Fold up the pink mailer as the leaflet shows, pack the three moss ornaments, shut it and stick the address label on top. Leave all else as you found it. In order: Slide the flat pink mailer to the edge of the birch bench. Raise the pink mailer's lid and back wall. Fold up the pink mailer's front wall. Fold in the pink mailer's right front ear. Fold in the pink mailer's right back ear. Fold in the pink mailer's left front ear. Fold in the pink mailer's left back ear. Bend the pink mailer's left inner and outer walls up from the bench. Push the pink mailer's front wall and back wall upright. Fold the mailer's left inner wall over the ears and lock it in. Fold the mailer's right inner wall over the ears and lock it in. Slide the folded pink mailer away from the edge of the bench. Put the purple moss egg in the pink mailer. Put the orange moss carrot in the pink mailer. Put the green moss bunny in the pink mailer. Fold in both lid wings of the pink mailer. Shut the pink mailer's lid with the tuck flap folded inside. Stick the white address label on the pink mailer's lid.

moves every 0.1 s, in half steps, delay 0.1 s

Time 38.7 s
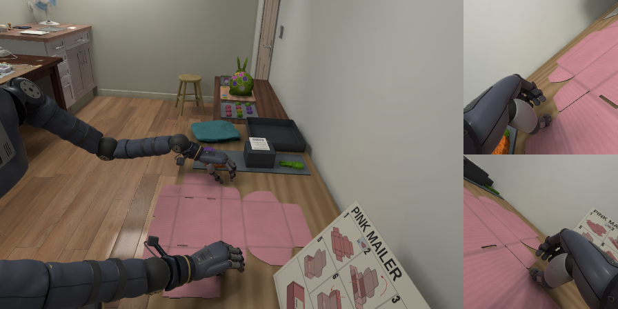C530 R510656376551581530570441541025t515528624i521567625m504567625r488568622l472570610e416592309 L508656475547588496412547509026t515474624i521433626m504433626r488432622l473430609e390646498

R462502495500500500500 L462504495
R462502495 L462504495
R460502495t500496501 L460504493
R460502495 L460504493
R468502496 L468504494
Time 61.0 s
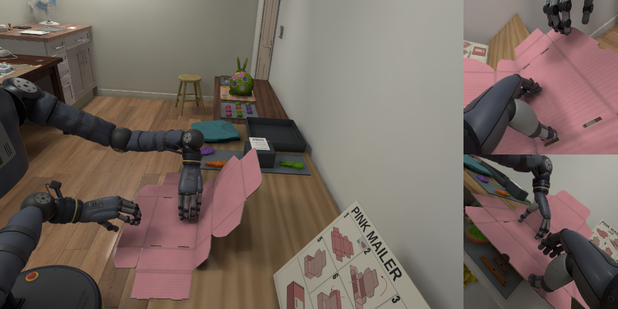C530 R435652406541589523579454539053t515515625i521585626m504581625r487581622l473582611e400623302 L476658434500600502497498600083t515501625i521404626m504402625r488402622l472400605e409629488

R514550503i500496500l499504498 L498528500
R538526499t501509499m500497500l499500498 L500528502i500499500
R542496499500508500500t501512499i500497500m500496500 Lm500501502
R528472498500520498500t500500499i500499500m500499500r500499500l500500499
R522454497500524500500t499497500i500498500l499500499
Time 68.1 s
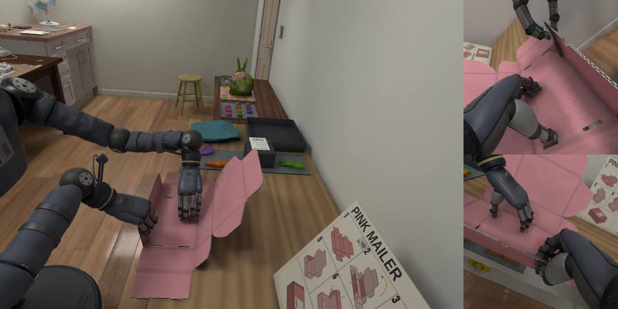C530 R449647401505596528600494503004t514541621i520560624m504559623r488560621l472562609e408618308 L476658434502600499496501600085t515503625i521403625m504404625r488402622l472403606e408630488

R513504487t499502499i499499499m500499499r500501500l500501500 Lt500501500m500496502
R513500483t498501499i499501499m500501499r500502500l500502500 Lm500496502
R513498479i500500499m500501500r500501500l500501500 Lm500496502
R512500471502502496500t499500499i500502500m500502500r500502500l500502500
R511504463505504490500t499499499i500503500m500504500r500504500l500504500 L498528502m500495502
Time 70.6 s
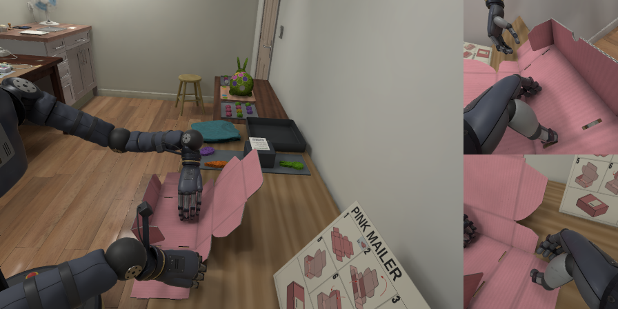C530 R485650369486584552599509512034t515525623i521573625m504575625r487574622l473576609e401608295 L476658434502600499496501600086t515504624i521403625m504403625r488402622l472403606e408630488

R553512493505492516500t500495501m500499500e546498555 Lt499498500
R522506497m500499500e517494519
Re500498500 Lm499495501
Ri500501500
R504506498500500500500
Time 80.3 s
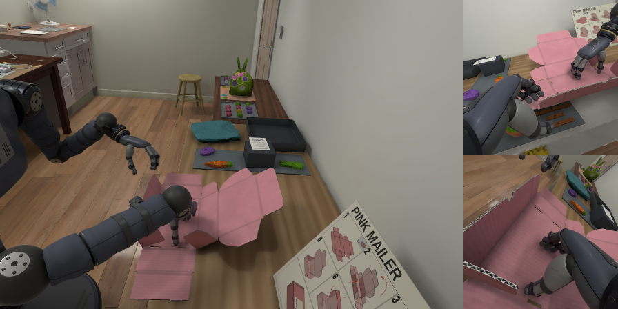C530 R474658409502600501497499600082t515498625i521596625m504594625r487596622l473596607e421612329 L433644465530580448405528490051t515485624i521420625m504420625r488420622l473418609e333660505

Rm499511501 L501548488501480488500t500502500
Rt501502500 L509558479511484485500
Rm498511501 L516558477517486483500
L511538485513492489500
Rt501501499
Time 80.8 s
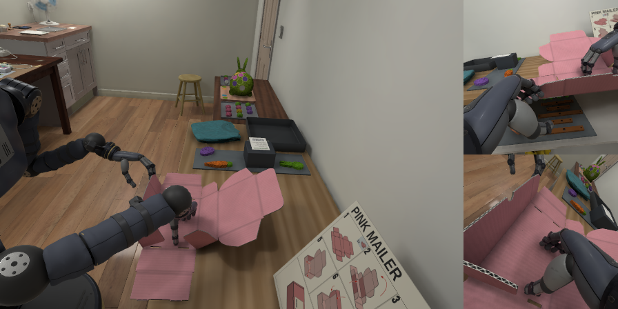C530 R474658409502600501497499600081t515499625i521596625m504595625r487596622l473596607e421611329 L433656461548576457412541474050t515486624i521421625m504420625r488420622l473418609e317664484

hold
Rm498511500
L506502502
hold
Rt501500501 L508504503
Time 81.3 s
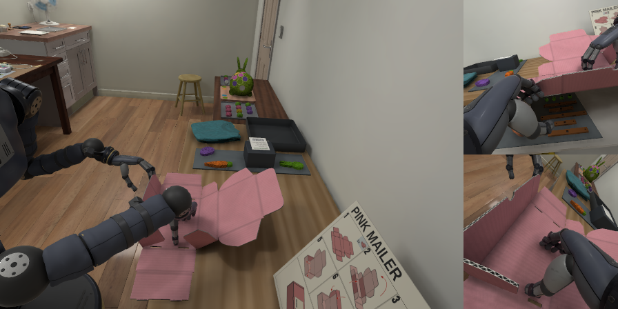C530 R474658409502600501497499600082t515499624i521596625m504596625r487596622l473596607e421612329 L433658461550576459413543474050t515486624i521421625m504420625r488420622l473418609e316664482

L510506503
Rm499511501
hold
hold
L538492501506504506500
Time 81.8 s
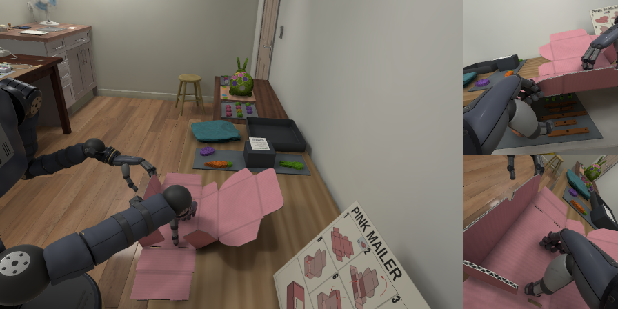C530 R474658409502600501497499600082t515499625i521596625m504595625r487596622l473596607e421611330 L434658461550576459413543474050t515486624i521421625m504420625r488420622l473418609e316664483

Rt501499500m499511502 L570480497509508515500
Rm499511502 L577470485513510521500
L564466470516510527500t500499500i500501500l500501500
L547464459518512531500i500499500m500501500
Rm498513501 L531466454516512531500t500496500i500502500m500504500r500504500l500504500
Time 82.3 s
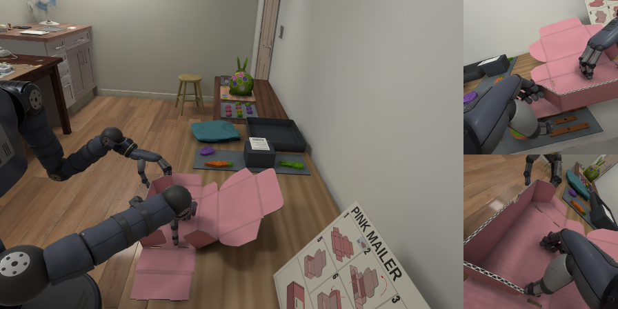C530 R474658409502600501497499600082t515499625i521596625m504595625r487596622l473596607e421611329 L449651456532588465405529485049t515485624i521423625m504420625r488420622l473418609e346667487

L518474447512510529500t500493500i500503500m500502500
Rt501499500 L510482443510510527500t501484498i500508499m500504499r500507500l500506500
L503494450507506518500t502476495i500513498m500506499e561478486
L500500464503504510500t503469491i500517496m500508498r500504500l500504500e532484504
L500506476502502506500t503477493e516492503
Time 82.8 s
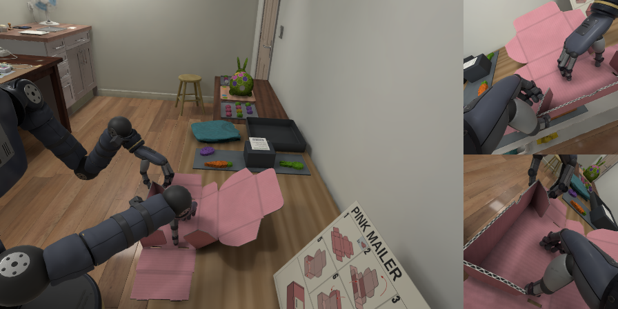C530 R474658409502600501497499600082t515499625i521596625m504595625r487596622l473596607e421611329 L450646443509596472400507495026t515470622i521431624m504427624r488427622l472425609e374661484

L499508480t502482494i500514496m500509498r500507500l500507500
Rm498514500 L499508484t501491497i500512497m500508499r500508500l500508500
L497510484500502502500i500513496m500508499r500508500l500508500
Rt501498499 L495512484t502490497i500514496m500505500r500505500l500506500e496502500
L497512486t503487496i499514496m500504500r500504500l500504500e495500508
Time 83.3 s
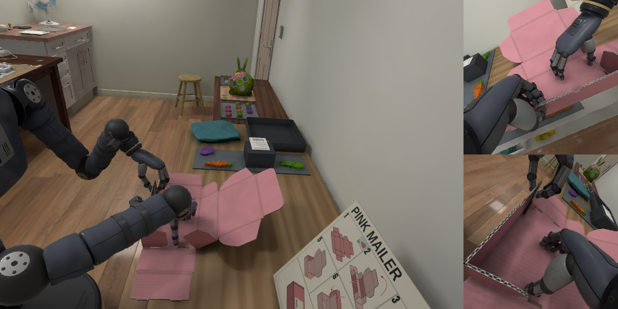C530 R474658409502600501497499600082t515498625i521596625m504595625r487596622l473596607e421612329 L448647439507596473400506495004t514458620i521440623m504439622r488436622l472434609e376660483

L499512488t504485495i499515496m500504500r500503500l500503500e495500508
Rt501499500m499515500 L503510492t504485495i499511497r500504500l500503500
R500532498 L508508497t504491497i500508498m500501500l500503500
L512506503t503495499i501505499l500502500
L512504507t501498500i500502500r500499500l500499500
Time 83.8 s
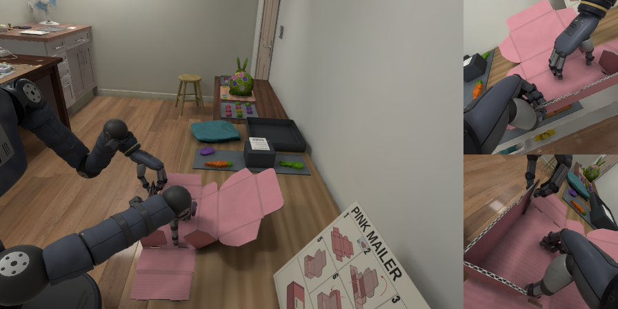C530 R474658409502600501497499600082t515498624i521596625m504595625r487596622l473596607e421612329 L448647438507596473400506495005t513460622i520441624m504441623r488441622l472439609e376659485

L511502513t499500500i500500499m500499500r500498500l500498500
L513502519t499500499i499498499m500498500r500496500l500496500
Rt501497500 L515500521498498498500t499498499i500501500m500500499r500499500l500499500
L512500529496498494500t499499499i500499500m500499500r500498500l500498500
Rm498514501 L509504539497498490500t499501499i500497500m500496500r500496500l500496500
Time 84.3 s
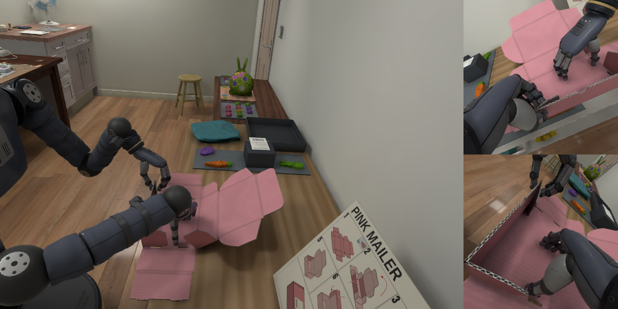C530 R474658409502600501497499600082t515499624i521596625m504596625r487596622l473596607e421611329 L450646442508596472400507495009t514464622i520439624m504440623r488439622l472437609e376659487

Rt501497500 L505512546495494486500t500516501i500484501m500485502r500488500l500485500
Rt501497500m499511501 L501518550491492479500t501511501i500490501m500494502r500494500l500494500
Rm499509501 L495526552488492475500t502520501i501487501m500489502r500490500l501489500
L497530552486492475500t501507501i501497500m500497501r500495500l501497500
Rt500502500i500498500m500503500 L527518552488498495500t501507501i501496500m500493500r500492500l501493500
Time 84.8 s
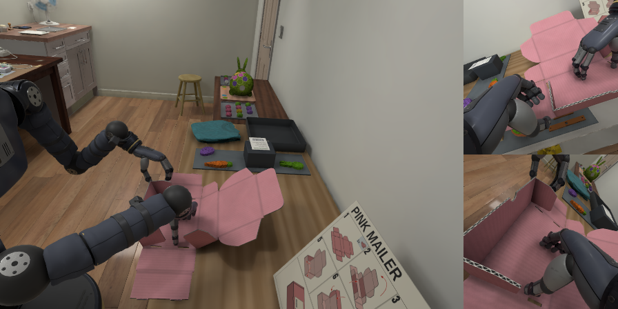C530 R474658409502600501497499600084t515498625i521596625m504599625r487596622l473596607e421611329 L450650455527590466404524488039t514480624i520425625m504428625r488428622l472425609e359663494

Rt500508501i500496501m500499500 L565502552493508520500t500500501i501500500m500497500r500497500l500498500
Rt500513501i500493501m501497500 L585492552494514530500
Ri500495501 L585492550492516532500t500498500i500499500r500502500l500502500
Rt500511501i500496501 L583498544492516532500t501494499i499502500m500501500
Rt500509501i500497501 L586506534494514530500t500497500i499503500m500503500r500502500l500503500
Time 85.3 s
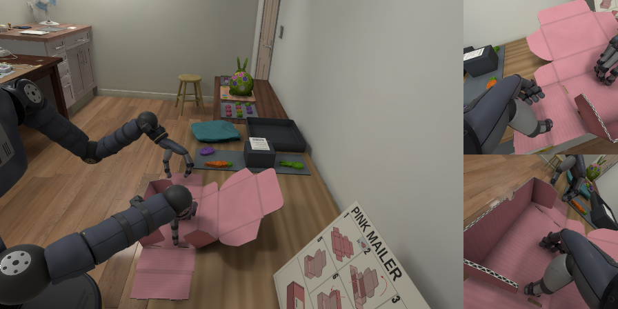C530 R474658409501600501497499600082t515499625i521594626m504598625r487596622l473596607e422611330 L466649469506590457400505496044t515482624i521424625m504424625r488424622l473422609e372654503

R498532496494500504500t500506501m500498501 L591516524494514530500t500494499m500501500
Ri500499500 L591524518494514530500t500499500i500502500m500503500r500503500l500503500
Rt500504500m500499501 L581524513494512526500t500496500i500502500m500501500
Rt500506500i500498500m501498501 L569522511497510522500t501490498i500505499m500503499l500501500
Rt500507500 L560520508497508520500t500499500i500501500m500501500
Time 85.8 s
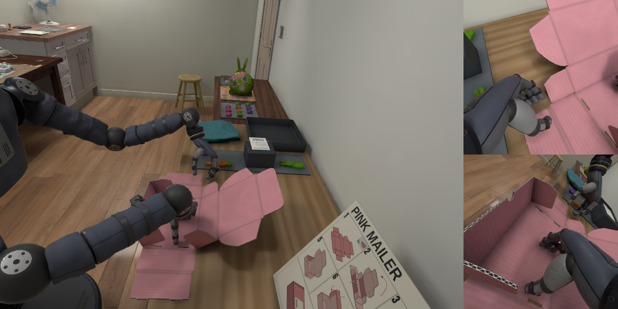C530 R474658409501600500497500600081t515500625i521593626m503598625r487596622l473596607e422611330 L487652474476584452403478511034t515476624i521428625m504427625r488428622l473426609e399636500

Rt500505501 L538514505t500504500
Rt500504501i500499500 L514510501
R498532496t500502501 Lt500504501
Rt500501500i500501500m500499501
hold
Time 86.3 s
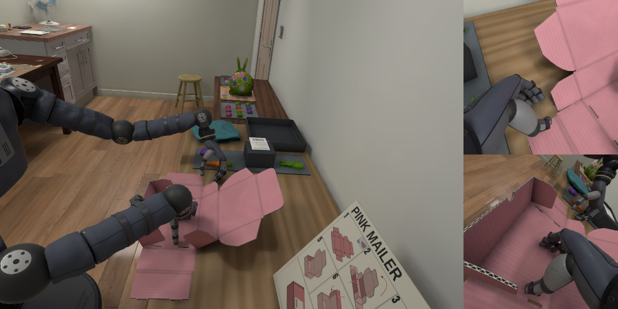C530 R474658409501600500497500600081t515500625i521593625m504598625r487596622l473596607e422611330 L493654475469582452405472513035t515478624i521428625m504428625r488428622l472426609e408625496

Rt500502500i500501500 L504504500500500502500
L503502482
Rt500501500 L503500448502500500500
L492486437504500498500
L471462456504498496500
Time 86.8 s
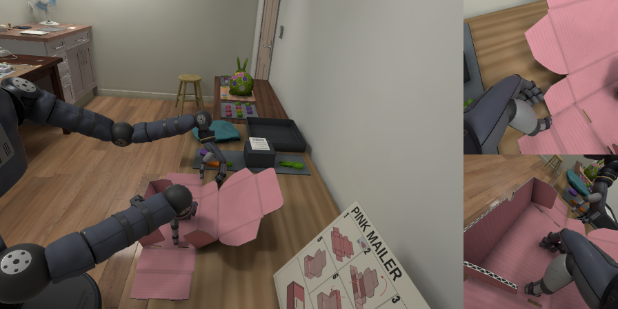C530 R474658409501600501497499600081t515499625i521593626m504598625r487596622l473596607e422611330 L492653468470582452405472513035t515478624i521428625m504428625r488428622l472426609e408627494

Rt500500501i500501500 L460452465506498494500
L463458455506498494500
Rt500499500i500502500 L478472440507496492500
Rt500502500i500501500 L493488427507492484500i501502500
Rt498507500i501500500m501500501 L507504420508492476500
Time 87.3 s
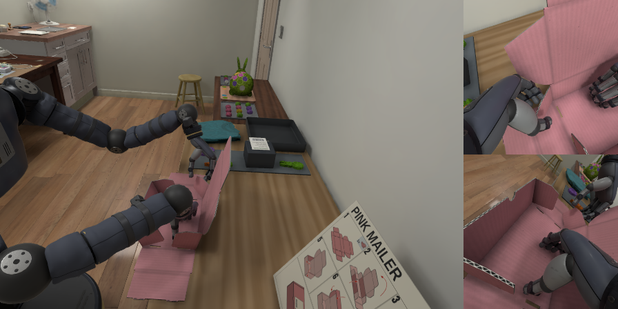C530 R474658409501600501498499600081t517498625i520592626m503596625r487596622l473596607e422611330 L484643456478588457402479507036t515478624i520427625m504428625r488428622l472426609e403634493

L521526427508490472500i502502500
Rt498505500i501502500 L532544434506490472500
Rt498504500 L535558450506490474500i501501500
Rt498502500i501503500 L528552468503494482500i501500501
Li501499501
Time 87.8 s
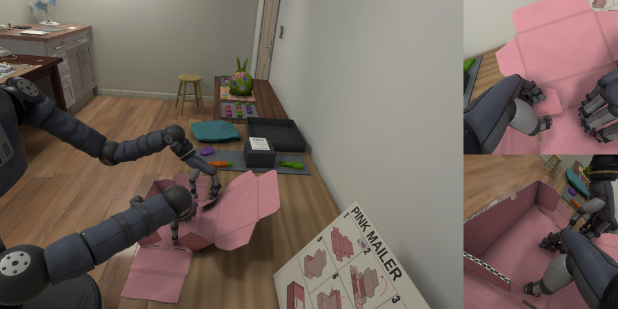C530 R474658409501600501498499600080t517499624i520591626m503596625r487596622l473596607e421611330 L491651439504593462400503496034t515478625i521430625m504429625r488428622l472426609e399643485

Rt498501500 L501496510500502506500i500499500
L492464536497508520500
L490452553492512528500i499498500
Ri501504500 L496462564492514532500i499499500
Rt498501500 L503484572492514530500
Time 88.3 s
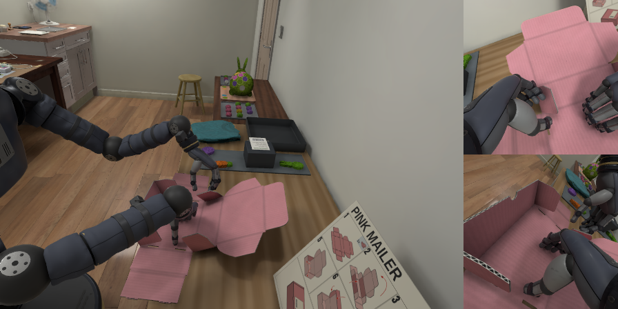C530 R474658409501600501498499600080t517499624i520591626m503595625r487596622l473596607e421611330 L489645446490591459401490502035t515478625i521428626m504428625r488428622l472426609e402639487

L512506583490512523500
Rt498500500 L513516569493508516500
L510510533
L504506506500500502500
hold
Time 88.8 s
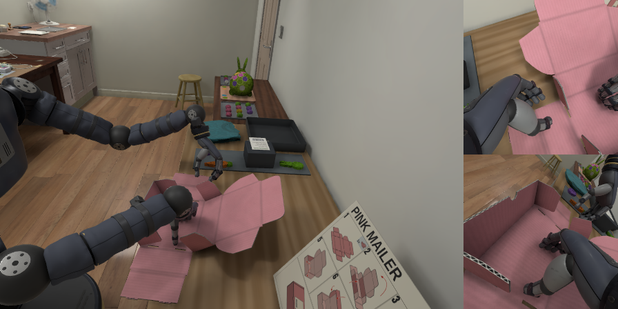C530 R474658409501600501498499600080t517498624i520591626m503595625r487596622l473596607e421611329 L489645461473585456404475511035t515478625i521428625m504428625r488428622l472426609e406630493

L504504500
hold
hold
L504506498
hold
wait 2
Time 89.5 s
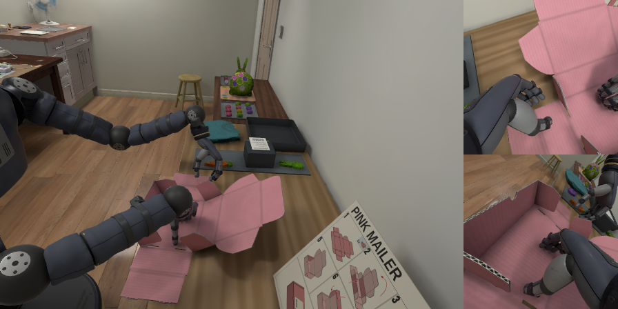C530 R474658409501600501498499600080t517498624i520591626m503595625r487596622l473596607e421611330 L489645461473585456404475510035t515478625i521428625m504428625r488428622l472426609e406630493

R496520500 L510500505505500488500
R496506500 L513498509512502475500t500499500i500501500r500501500l500501500
R498492500 L513496511514502469500t500494499i500503500m500501500
R498480498 L511494511514502469500t500498500i500502500m500502500r500502500l500502500
R498480500m501499500 L509494509514502469500t500495499i500502500m500501500
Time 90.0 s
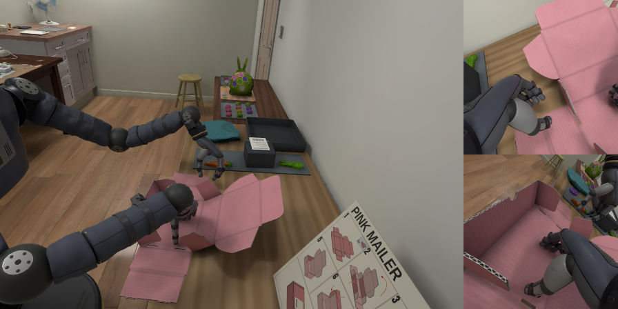C530 R474657409500600499497501600082t515499624i521595626m504596626r487596622l473596607e422611330 L492645463489592463401492510032t515476624i521430625m504429625r488429622l472426609e403633495

L509494509514502469500t499501500m500502500
R500500498 L512496507514500471500l500501500
L511498509514500471500m500499500r500501500l500501500
L511498509512502469500t500497500i500503500m500501500
R500500502 L509498511512502469500t500499500i500501500m500502500r500502500l500502500
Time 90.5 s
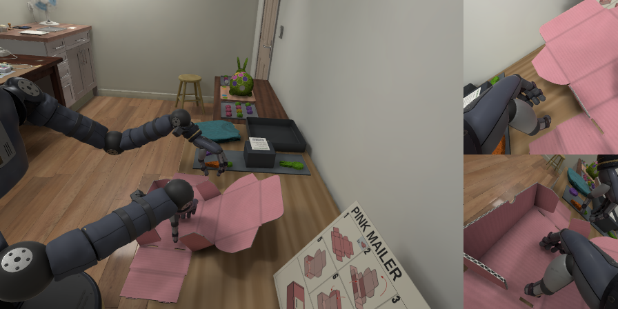C530 R474655408500600498497502600082t515499624i521595626m504595625r487596622l473596607e422609330 L496643466516596477403519512030t515475624i521431625m504430625r488430622l472428609e397639498

L509500511514502471500t501495499i500503499
L509506509514502471500t500501500i500499500
L510520507512502471500i500499500
L510536507512500475500
L506548504507500486500
